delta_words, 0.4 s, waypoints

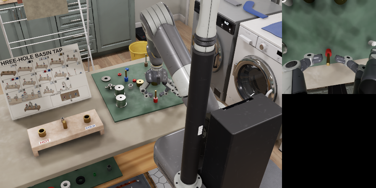R 62 1005 1284, 0 100 0, 99 0 14, 34, tips 0 -30 158, 30 125 157, 0 27 160, -30 124 158. Base. Camera 1054, -1 61 79, 100 2 0

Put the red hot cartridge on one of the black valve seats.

R left 1 down 12 close 1t500500500i500499500m500500500r500502499 B500500500
